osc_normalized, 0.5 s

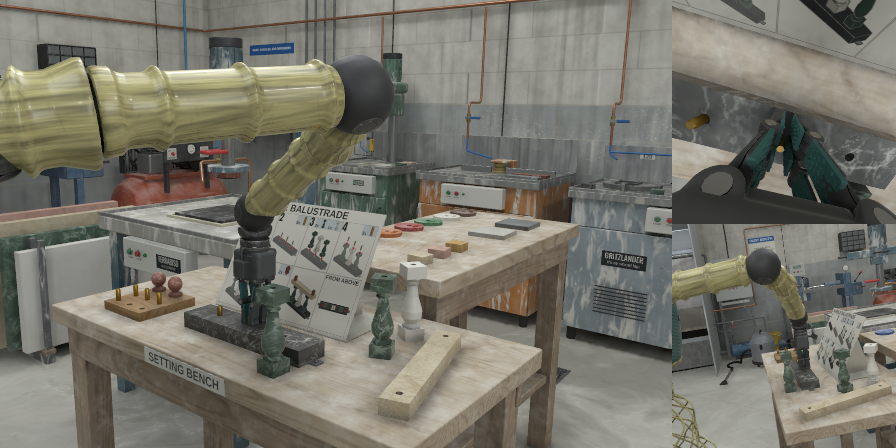R 723 -88 815, -1 0 -100, -10 -100 0, 10. Base. Camera -279 -960 1271, 82 54 -19, 55 -83 1

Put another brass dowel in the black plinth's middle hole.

[0.001, 0.004, 0.048, 0.002, 0.006, 0.001, 0.61, 0.000, 0.000, 0.000]
